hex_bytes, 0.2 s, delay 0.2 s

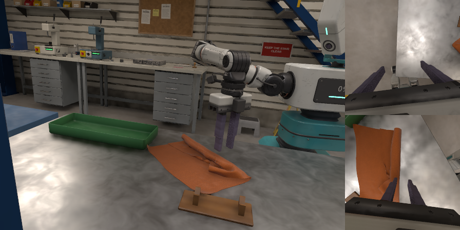R 184 301 672, 0 100 0, 87 0 49, 38. L 603 114 572, 0 100 0, -100 0 5, 128. Base. Camera 354, 2 30 95, 100 -7 0

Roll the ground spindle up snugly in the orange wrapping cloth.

8907707FE80280277174D800800800800800800000800800800
